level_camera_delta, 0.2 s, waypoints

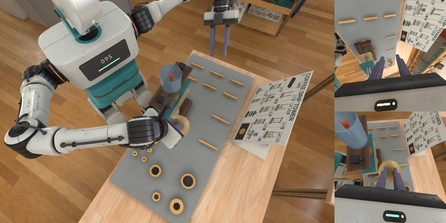R 12 614 218, 36 86 37, 69 2 -72, 20. L 200 613 549, 3 79 -61, 87 -32 -37, 42. Base. Camera 970, -4 91 40, 100 5 0

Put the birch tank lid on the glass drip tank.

R501452520500500500480 L500500500 B500500500
